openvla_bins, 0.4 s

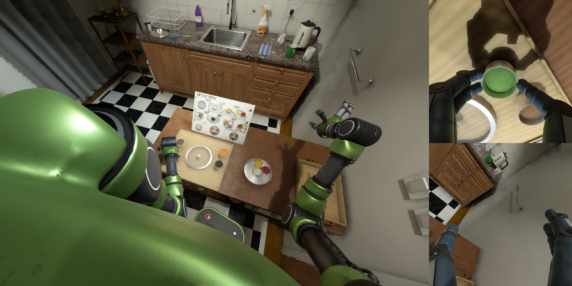R 505 -125 634, 49 -55 67, 51 -44 -74, 126, tips 0 -75 146, 12 74 147, -12 74 147. L -273 64 993, 0 52 86, -44 -77 46, 48, tips 0 33 145, 12 -33 146, -12 -33 146. Base. Camera 1729, 0 -52 -86

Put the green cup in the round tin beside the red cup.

128 128 128 128 128 128 255 128 128 128 128 128 128 128 128 128 128 115 105 128 128 128 69 128 128 128 128 128 128 128 128 128 128 128 128
